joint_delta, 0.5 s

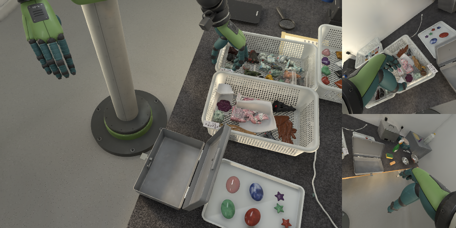R joints 97 49 -79 124 69 -88 69, 486 -140 427, 0 0 -100, 100 10 0, 96, tips 15 -12 123, 21 106 124, 4 106 125, -13 107 122, -28 104 102. L joints 58 52 -53 112 43 -107 97, 538 306 296, 1 -14 -99, -59 -80 11, 51, tips 15 -14 125, 21 -80 125, 4 -81 125, -12 -80 122, -27 -83 109. Camera 1034 -49 896, -52 18 -84, 34 94 0

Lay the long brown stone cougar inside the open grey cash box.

L537436409325541477784497t500499500i500502500m500503500r500501500l500502500
